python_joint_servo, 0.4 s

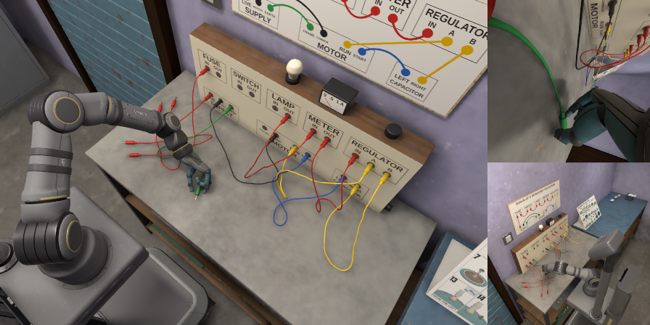R joints -42 58 -36 99 -19 59 75, 407 -58 810, -59 -32 -74, 47 -88 0, 15, tips 11 20 104, 12 59 105, 6 36 63. Torso joints 544. Base. Camera 144 -451 1739, 39 32 -86, 62 -78 0
arm.servo_j([-0.742, 1.011, -0.629, 1.734, -0.330, 1.022, 1.309])
arm.gripper.move(0.015)
arm.move_thumb(0.011, 0.020, 0.104)
arm.move_index(0.012, 0.059, 0.105)
arm.move_middle(0.006, 0.036, 0.063)
torso.move(0.544)
base.move(0.000, 0.000, 0.000)

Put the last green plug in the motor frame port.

arm.servo_j([-0.743, 1.015, -0.627, 1.733, -0.330, 1.018, 1.313])
arm.gripper.move(0.000)
arm.move_thumb(0.013, 0.027, 0.105)
arm.move_index(0.013, 0.051, 0.106)
